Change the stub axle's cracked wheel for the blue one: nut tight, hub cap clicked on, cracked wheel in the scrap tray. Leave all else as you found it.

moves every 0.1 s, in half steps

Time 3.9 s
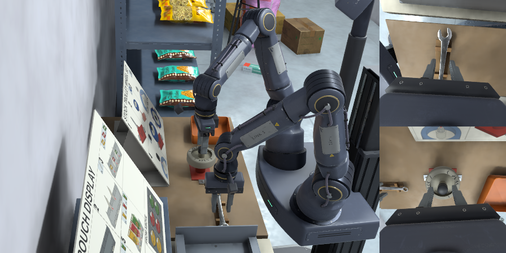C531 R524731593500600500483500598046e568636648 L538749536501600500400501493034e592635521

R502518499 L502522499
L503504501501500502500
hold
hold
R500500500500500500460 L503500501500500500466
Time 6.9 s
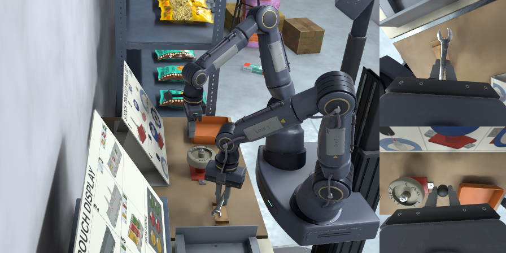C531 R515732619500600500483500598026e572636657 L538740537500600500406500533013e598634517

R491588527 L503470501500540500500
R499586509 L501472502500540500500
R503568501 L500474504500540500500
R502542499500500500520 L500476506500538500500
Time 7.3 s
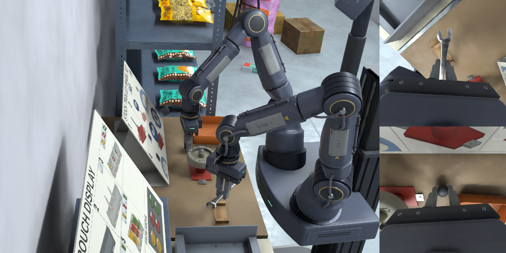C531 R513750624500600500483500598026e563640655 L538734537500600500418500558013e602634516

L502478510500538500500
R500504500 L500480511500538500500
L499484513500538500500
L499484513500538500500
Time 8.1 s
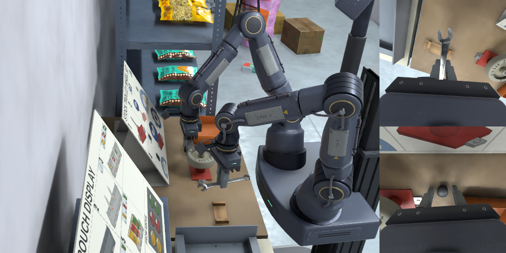C531 R513754624500600500483500598046e561641655 L537727542500600500462500592013e602634516

R502448499 L499494524500540500500
R502408499500500500480 L498496527500540500500
R502386499 L499496529500538500500
R502394499 L497498529500538500500
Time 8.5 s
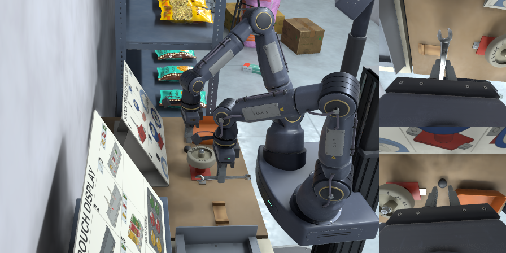C531 R513738624500600500483500598026e570637657 L537726548500600500492500600013e600634516

R502432499 L496498527500540500500
L497500529500540500500
L497500529501538502500
L497498529501538502500
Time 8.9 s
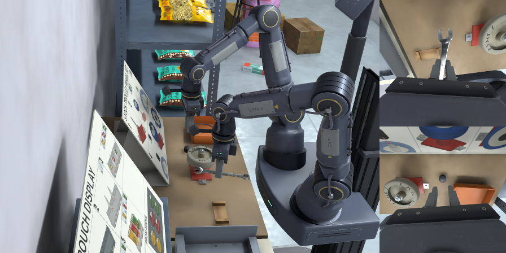C531 R513730624500600500483500598026e574636658 L536727554500600500520500598013e596634518

L497498529500540500500
L497498529500540500500
L497498529500538500500
L499498529500538500500
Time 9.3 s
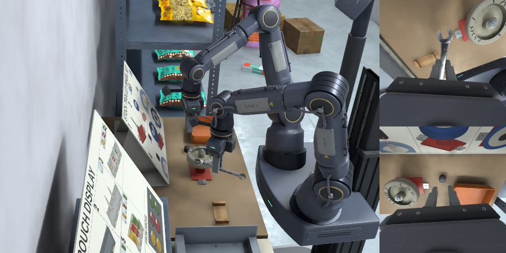C531 R513730624500600500483500598026e574636658 L535726559500600500543500590013e593635519

L498500527500538500500
L496500527500540500500
L496500527500538500500
L498500527500538500500
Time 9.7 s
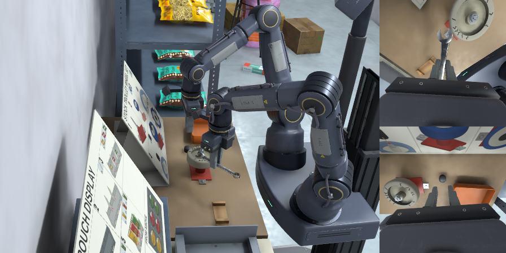C531 R513730624500600500483500598026e574636658 L534727566500600500569500573013e589636521

L498500527500540500500
L497502525501540502500
L498506522500540500500
L500512517500538500500
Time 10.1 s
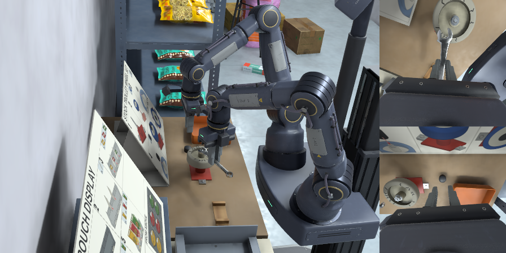C531 R513730624500600500483500598026e574636658 L533727571500600500584500554013e585637522

L502524510500534500500
L501532504500528500500
L502522499502516499500
L502508499
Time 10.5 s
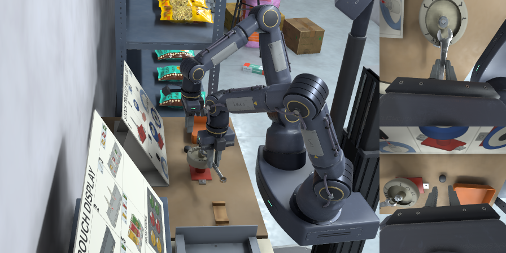C531 R513730624500600500483500598026e574636658 L533733573500600500595500532013e582639523

L502498499501500502500
hold
hold
L496500506
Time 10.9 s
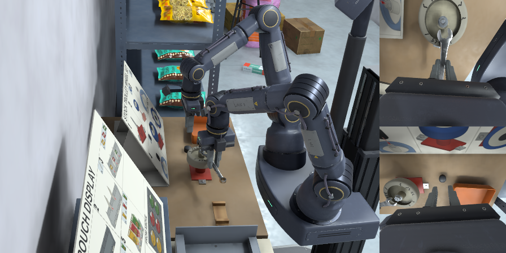C531 R513730624500600500483500598026e574636658 L533733573500600500595500532013e582639523

L492500512
L494498511
L500498506
L503498507
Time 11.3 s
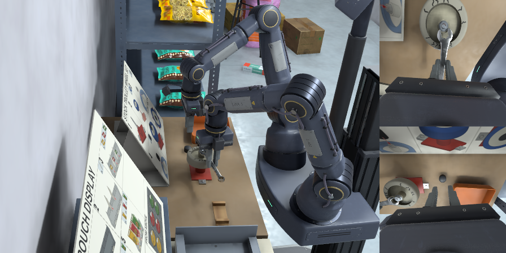C531 R513730624500600500483500598026e574636658 L532733574500600500595500532013e580639524

L503498507
L500498506
L496498506
hold
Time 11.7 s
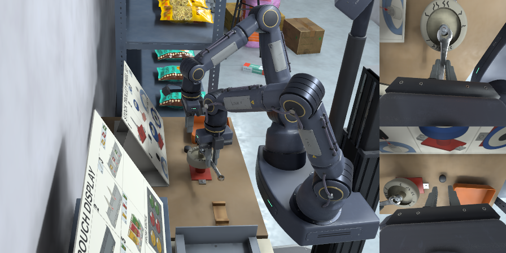C531 R513730624500600500483500598026e574636658 L531733576500600500595500533013e580640525

hold
hold
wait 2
L498498505
L496498512500498500500
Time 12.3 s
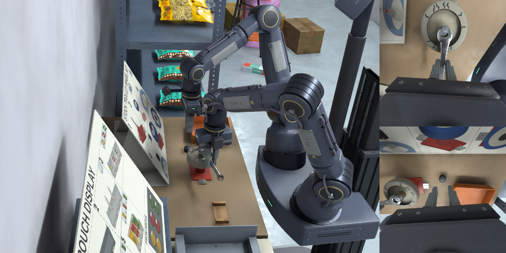C531 R513730624500600500483500598026e574636658 L531733576500600500595500532013e579640525

L503498514500486500500
L514500509500472500500
L518498512500466500500
L521498515502462499500
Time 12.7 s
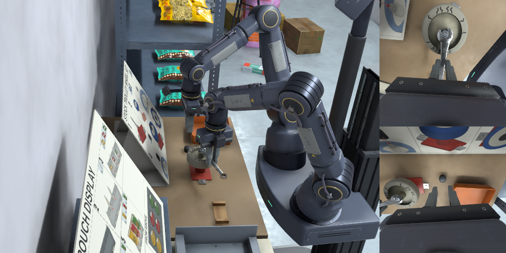C531 R513730624500600500483500598026e574636658 L532733578499600499589501545013e580639527

L521498515502460499500
L520498518502460499500
L518496519502460499500
L516498519502460499500
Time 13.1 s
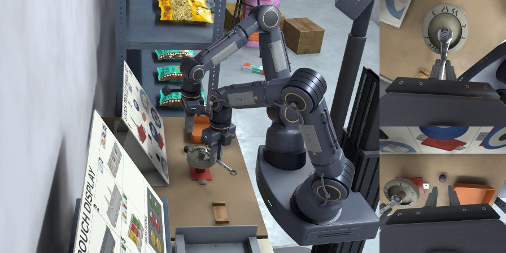C531 R514730624500600500483500598026e574636658 L536733580500600499574501567013e582638529

L515498520502462499500
L515498520503462501500
L513498521503462501500
L511498522503462501500
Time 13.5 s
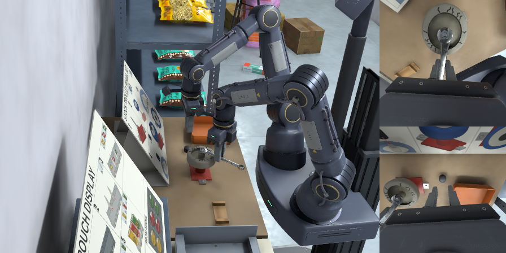C531 R513730624500600500483500598026e574636658 L538733584500600499556501583013e583637533

L508498520503464501500
L508498520503466501500
L513496510500484500500
L517496500500502500500
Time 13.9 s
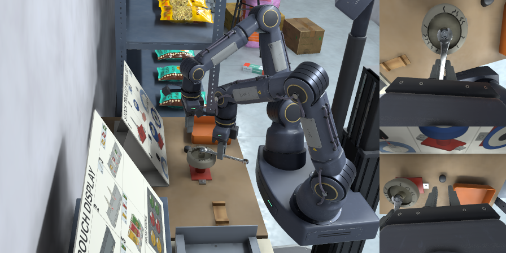C531 R513730624500600500483500598026e574636658 L540733587500600500534500594013e584636535

L526498494
L528496495
L521480494500488500500
L510464492500472500500
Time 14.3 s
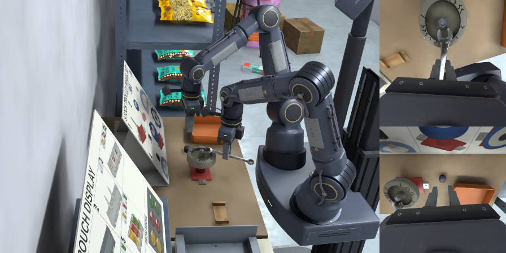C531 R513730624500600500483500598026e574636658 L545732587500600500537500593013e588635533

L501460487500462500500
L498466479500462500500
L497474471500462500500
L498480464500460500500
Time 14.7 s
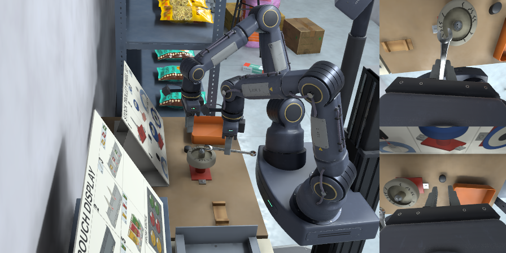C531 R513730624500600500483500598026e574636658 L544725582500600500509500600013e593633530

L498486458500462500500
L497492454500462500500
L495496450500462500500
R502498499500506500500 L496498448500462500500
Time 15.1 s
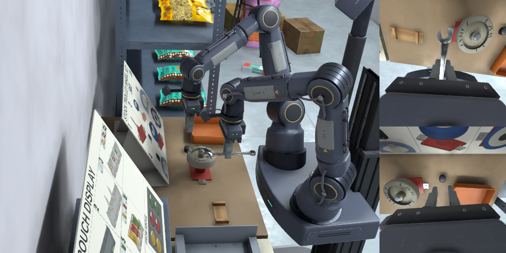C531 R513730624500600500483500598026e574636658 L544723575500600500484500599013e597632526

R502498499500544500500 L496498448498462501500
R502498499500584500500 L496498448498462501500
R502498499501606502500 L495500446500462500500
R502498499501610502500 L495500446500462500500
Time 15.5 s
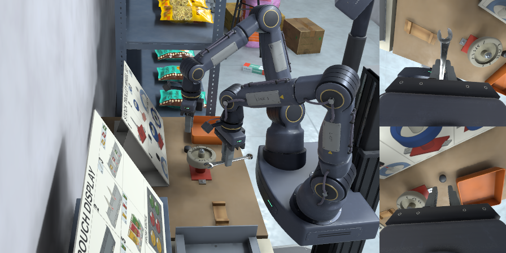C531 R513730624500600500530500595026e575636657 L542723563500600500455500589013e601632523

R502498499500614500500 L495498446500462500500
R503500501500616500500 L496498448498462501500
R503500501500612500500 L496498448500462500500
R503498501500614500500 L496498448501462502500
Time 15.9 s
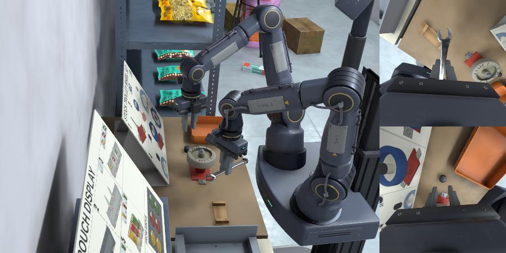C531 R513730624500600500590500544026e575635655 L541723552500600500433500574013e604632520

R502498499500612500500 L495500450500462500500
R502498499501612502500 L496504452498462501500
R502500499501612502500 L496510458498462501500
R503494497500606500500 L498516464500462500500
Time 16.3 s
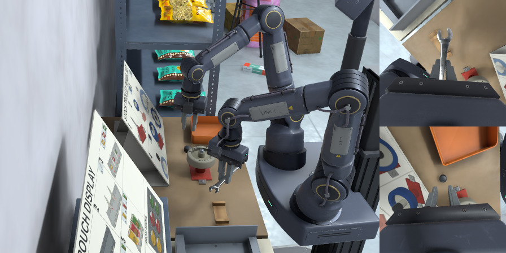C531 R513730624500600500597500476026e576634653 L539724543500600500417500556013e606632518

R510476477500568500500 L500522472500462500500
R519456451500528500500 L499528477500460500500
R530462425 L500536485501460502500
R534482413 L501542491501462502500
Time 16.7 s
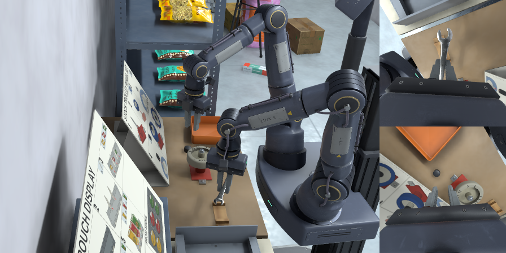C531 R516724615500600500580500440026e578633651 L539730537500600500404500527013e604632518

R536498406 L500548496500462500500
R535502410 L501548497500462500500
R531514421e481502469 L503554501500464500500
R524526441 L503552501499470503500
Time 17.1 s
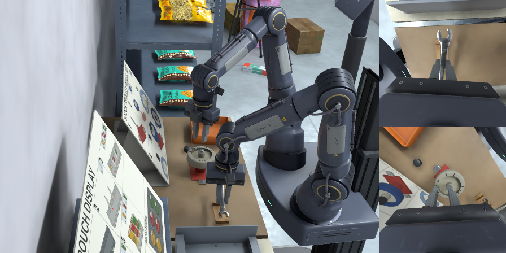C531 R523725597500600500580500440026e576633644 L538740536500600500400500501013e598633521

R513522469 L503534501
R508508488 L501512502500494500500
hold
L501498502500500500500
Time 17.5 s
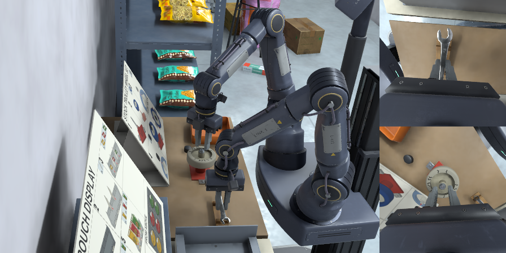C531 R524728593500600500580500440026e574633642 L538745536500600500400500493013e594634522

R501502502 L502500499
R501512502 L502512499
R501522502 L503524501
R501520502 L503528501
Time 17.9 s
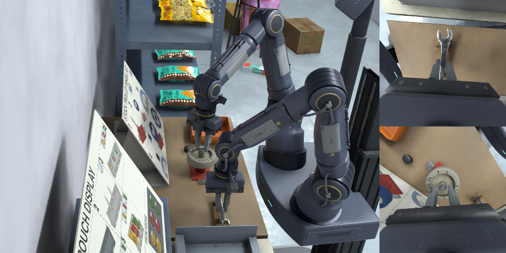C531 R524730593500600500580500440026e573634641 L538748536500600500400500493013e593634523

R501512502 L501522502
R503504501 L502510499
hold
hold
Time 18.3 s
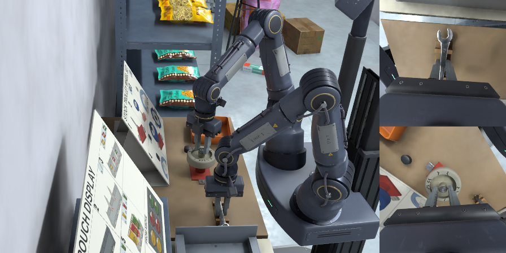C531 R524732593500600500580500440026e572634641 L538751536500600500400500493013e590635524

R502500499501500502474 L501500502500500500521
hold
R503498501500500500500
R501498502
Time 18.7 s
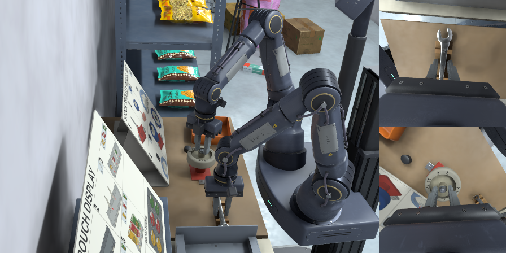C531 R524732593500600500580500440026e572634641 L538751537500600500400500493030e590635524

hold
L502498499
R500500500500492500500
R500500500500456500500
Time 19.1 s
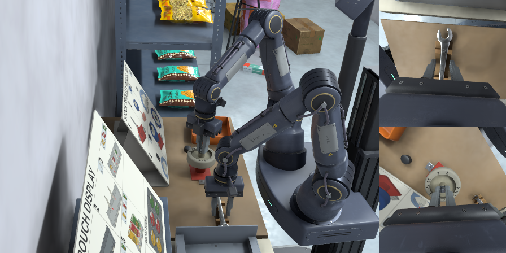C531 R524732593500600500581500441012e572634641 L538751536500600500400500493034e590635524

R500498500498414501500
R500498500498392501500
R500498500500386500500
R500498500500384500500
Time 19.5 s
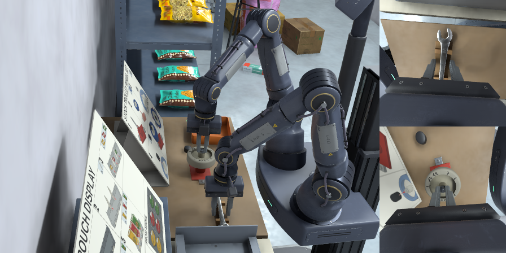C531 R524732593500600500600500506012e570635643 L538751536500600500400500493034e590635524

R500498500500384500500
R502498499498384501500
R502498499498384501500
R503498501500384500500
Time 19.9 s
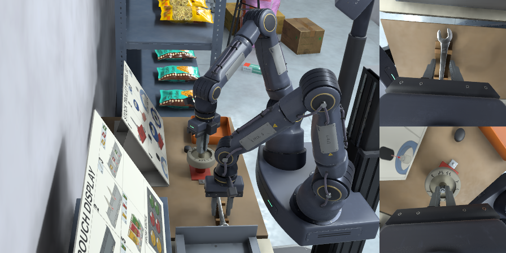C531 R524732593500600500564500577012e568636646 L538751536500600500400500493034e590635524

R503498501500386500500
R503498501500384500500
R503498501500384500500
R503498501500384500500e481512518
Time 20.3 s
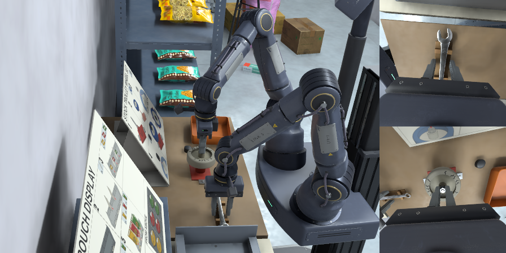C531 R524732593500600500489500599012e566637649 L538751536500600500400500493034e590635524

R503498501500386500500
R503498501500388500500
R503498501500386500500
R501498502500384500500
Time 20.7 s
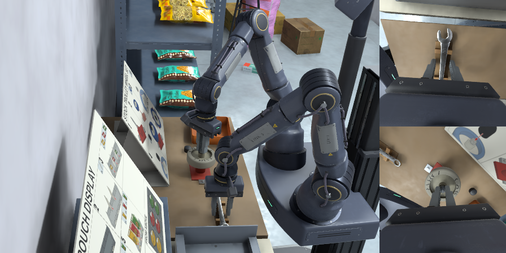C531 R524732593500600500420500560012e563639652 L538751536500600500400500493034e590635524

R501498502500386500500
R501498502500384500500
R501498502500388500500
R501498502500386500500
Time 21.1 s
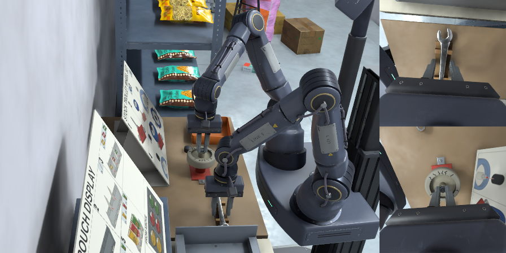C531 R524732593500600500401500483012e560642655 L538751536500600500400500493034e590635524

R501498502501386502500
R501498502500384500500e477518518
R501498502500386500500
R501498502500386500500
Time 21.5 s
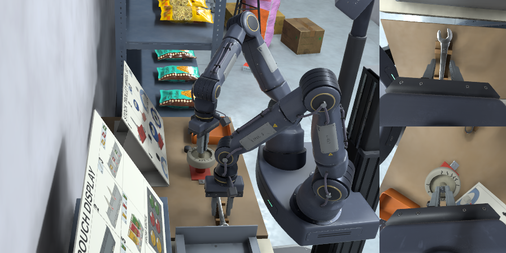C531 R524732593501600500444500417012e556645659 L538751536500600500400500493034e590635524

R501498502501386502500
R501498502500388500500
R501498502500386500500
R500498500500386500500e475528519
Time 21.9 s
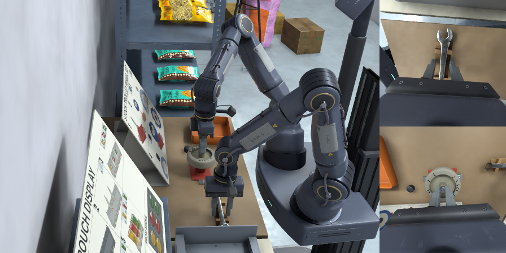C531 R524732593500600500522500402012e552649662 L538751536500600500400500493034e590635524

R500498500500386500500
R500498500500388500500
R500498500498396501510
R500498500498428501509
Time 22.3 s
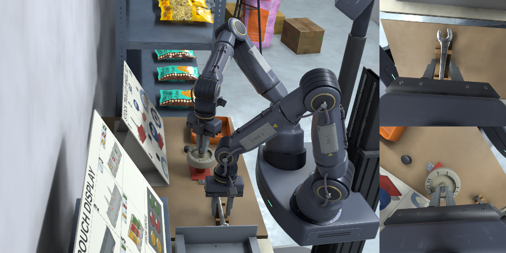C531 R524732593500600500585500447012e547655665 L538751536500600500400500493034e590635524

hold
hold
R504500500500508500500
R504500500500546500500
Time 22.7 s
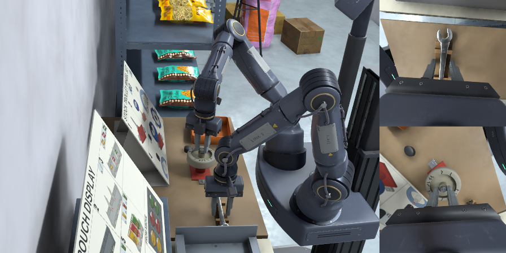C531 R524732593500600500590500456021e547655666 L538751536500600500400500493034e590635524

R502498499500588500500
R502498499501614502500e519474484
R502498499500620500500
R503500501500620500500
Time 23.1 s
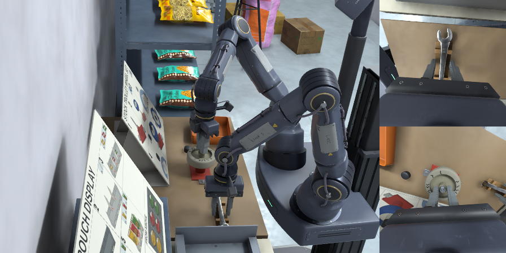C531 R524732593500600500540500408021e551650663 L538751536500600500400500493034e590635524

R500498500500620500500
R502498499500620500500
R502498499500616500500
R503498501500618500500
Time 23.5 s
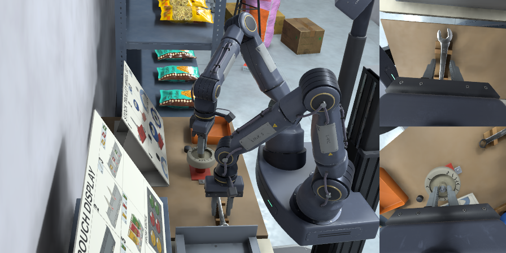C531 R524732593500600500459500409021e556645659 L538751536500600500400500493034e590635524

R503498501500618500500
R503498501500616500500
R502500499500618500500
R502498499500618500500
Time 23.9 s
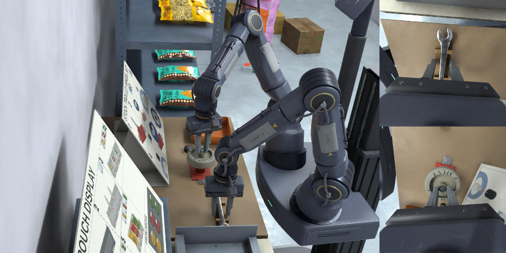C531 R524732593500600500408500461021e560642656 L538751536500600500400500493034e590635524

R503498501500616500500
R503498501500618500500e510494487
R502500499500618500500
R500498500500620500500
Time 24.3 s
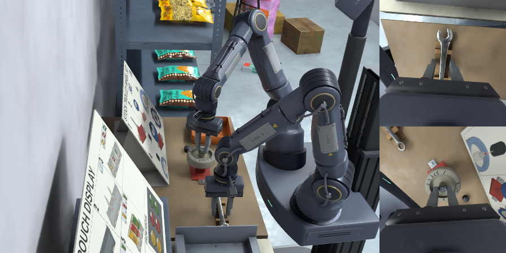C531 R524732593500600500414500551021e563640653 L538751536500600500400500493034e590635524

R500498500500618500500
R503498501500618500500
R503500501500618500500
R503498501500620500500
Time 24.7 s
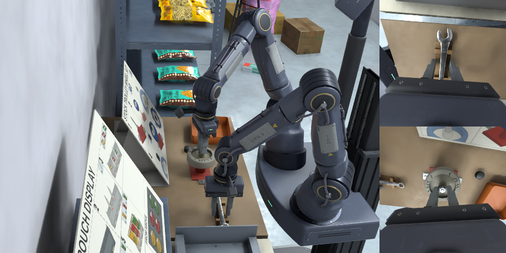C531 R524732593500600500480500598021e566638650 L538751536500600500400500493034e590635524

R502498499500620500500
R502498499500618500500
R502500499500618500500
R501500502500618500500
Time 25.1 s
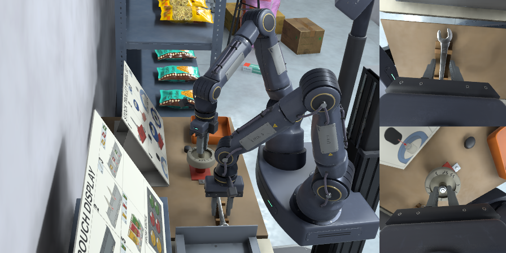C531 R524732593500600500560500580021e568636646 L538751536500600500400500493034e590635524

R503498501500618500500
R502498499500618500500
R502498499501620502500
R503500501501620502500e509496490
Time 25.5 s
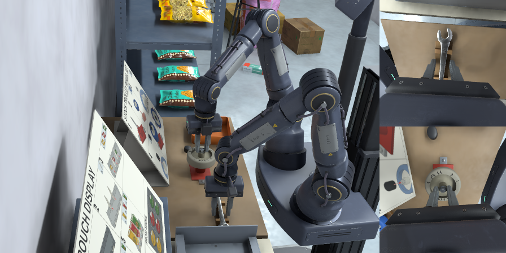C531 R524732593500600500600500510021e571635643 L538751536500600500400500493034e590635524

R503498501500612500500
R501498502500572500500
R500498500500530500500
hold
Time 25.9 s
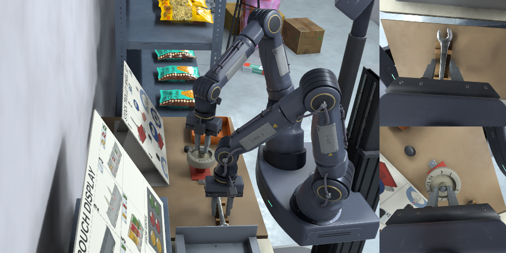C531 R524731593500600500591500458021e572634642 L538751536500600500400500493034e590635524

hold
R503500501500500500479
hold
hold
hold
